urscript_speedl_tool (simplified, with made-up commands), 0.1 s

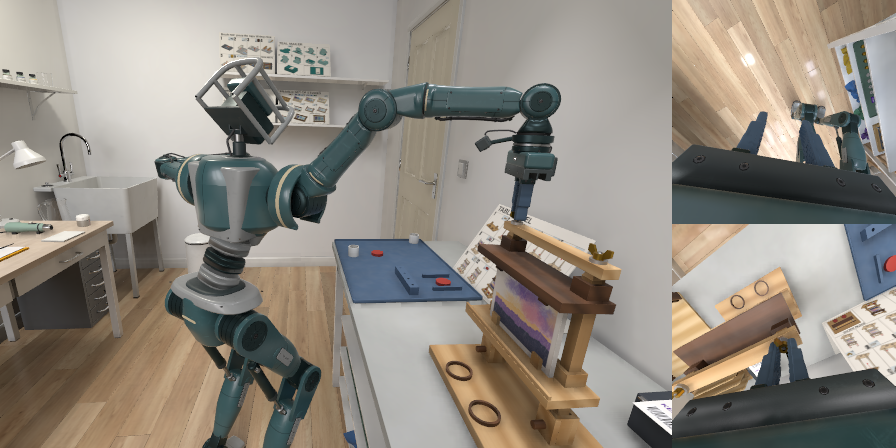R 371 152 649, 0 100 0, 18 0 98, 12. L -387 348 1436, 0 100 -1, 82 0 -57, 46. Base. Camera 514, 1 28 96, 100 -3 0

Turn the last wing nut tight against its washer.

right: speedl(in_tool([0.005, 0.000, 0.002, -0.01, -0.02, -1.99]), a=5)
right: rq_move(153)
left: speedl(in_tool([0.000, 0.000, 0.000, 0.00, 0.00, 0.00]), a=5)
left: rq_move(149)
set_base([0.000, 0.000, 0.00])
